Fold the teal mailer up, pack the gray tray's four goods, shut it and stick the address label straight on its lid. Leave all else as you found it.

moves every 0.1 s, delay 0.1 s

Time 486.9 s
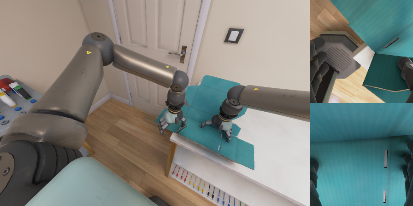C543 R587643339509599511585498448126t500424644i523574647m500574647r477575647e603535269 L519635340502600499598498521112t500568644i523438647m500438647r477438647e448533344 E529543

L478504542t500497501i500498500m500498500r500498500e483501499
Rt500506503 L490503549t500502501i500495500m500496500r500496500e497504501
L497503552t500501500i500499499m500499499r500499499e508505502
L503503553t500504500i500496500m500496500r500496500e519504502
L508503553t500501500i500499500m500498500r500498500
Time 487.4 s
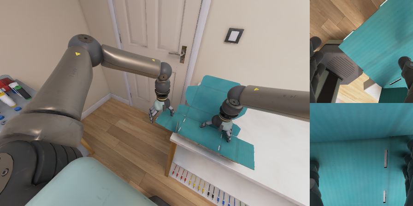C543 R588643339509599511585498448126t500424645i523574647m500574647r477575647e603535269 L511638366502600499598499521116t500568645i523434647m500434647r477434647e447534344 E529543

R500509497499499499500 L517503550t500504500i500495500m500495500r500495500
Rr500490503 L526503544t500501500i500499500m500499500r500499500
L536502528t500504500i500496500m500497500r500497500
L540502512i500498500
Rt500506502r500490503 L528502502
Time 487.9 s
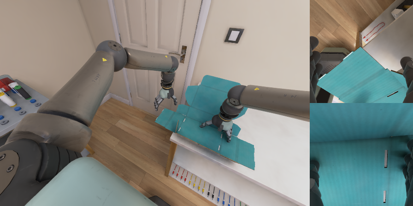C543 R587643339508599511585499448126t500424645i523574647m500574647r477575646e603535269 L524640387501600499598499520126t500572645i523429647m500429647r477429647e471540343 E529543

hold
hold
Rt500506502 L499499500
L500499497
Rt500506502 L498499482
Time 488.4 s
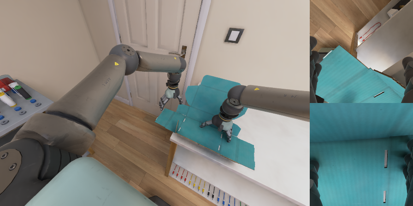C543 R587643339508599511585499448126t500424645i523574647m500574647r477575646e603535269 L528640388501600499598499521126t500574645i523428647m500428647r477428647e473540342 E529543

L494499465
L488496456
Rt500507503 L486493455
Rr500489504 L498489456t500499500
L514487459e504489497
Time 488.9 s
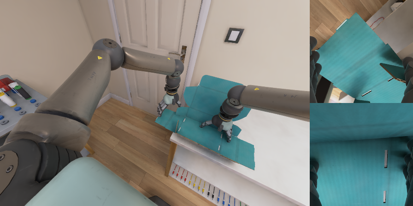C543 R588643339509599511585498448126t500424644i523574647m500574647r477574646e603535269 L524638368502600500598498521126t500574645i523428647m500428647r477428647e458535344 E529543

L530490467
L540497477
Rt500507503 L542507490
L534511500t500502499
Rr500489504 L503502501
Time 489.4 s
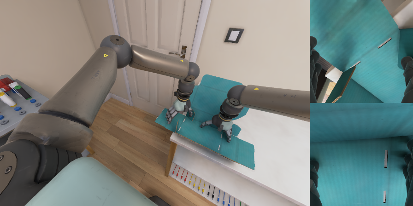C543 R587642339509599511585498448126t500424645i523574647m500574647r477574646e603535270 L541636356501600499598499521126t500572645i523428647m500428647r477428647e474536341 E529543

L471491500
L456491508
Rr500489504 L456498518500501499500i500501500m500501500r500501500
L462505524501506494500t500499500
L468508526503513488500t500498501i500502500m500501500r500501500
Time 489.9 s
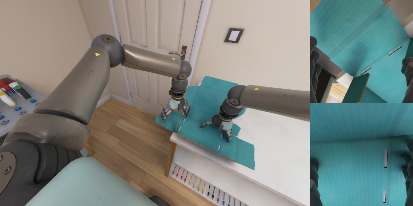C543 R587642339509599511585498448126t500424645i523574647m500574647r477574646e603535269 L526635361503600500598497519126t500574644i523429647m500429647r477429647e454534344 E529543

L471508523505519483500t500496501m500501500e439508498
Rt500508503 L474507519506522480500t500493502i500503501m500503501r500503501
L476506516506523478500t500498500i500501500m500502500r500502500
L476507516505523478500t500496502i500503501m500502501r500502501
L476507517506524478500t500501499i500500499m500500499r500499499
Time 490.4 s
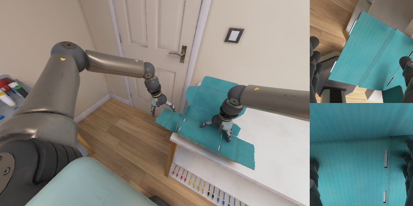C543 R588642339509599511585498448126t500424645i523574647m500574647r477574646e603535269 L512639373538593501591463481120t500569646i523431647m500432647r477431647e420542340 E529543

Rr500488504 L476508517506524478500t500499499i500502499m500502499r500502499e462528487
L476508517506523478500t500497500i500501500m500501500r500501500
L477507516505522479500t500501499r500500499
L486503510504514487500t500501500i500501500m500501500r500501500
Lt500492502i500506501m500506501r500505501
